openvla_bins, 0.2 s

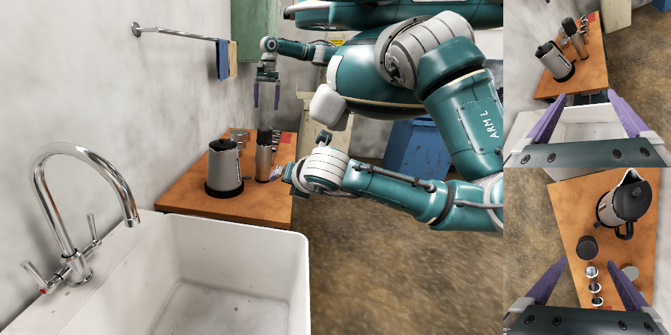R 61 -261 970, -2 90 44, -89 -22 41, 80. L 95 40 580, -9 17 98, 95 32 3, 80. Camera 1357, 2 -90 -44

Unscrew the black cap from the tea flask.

128 141 134 128 128 128 255 128 141 135 128 128 128 255
